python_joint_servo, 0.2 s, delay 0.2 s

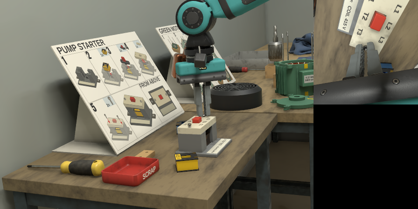R joints 4 6 106 0 68 64, 690 -46 839, 0 0 -100, 93 37 0, 7. Camera 544 1021 1090, 23 -95 -21, -97 -22 -9
arm.servo_j([0.072, 0.096, 1.855, -0.002, 1.190, 1.117])
arm.gripper.move(0.007)

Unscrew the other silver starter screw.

arm.servo_j([0.071, 0.095, 1.857, -0.005, 1.186, 0.119])
arm.gripper.move(0.000)
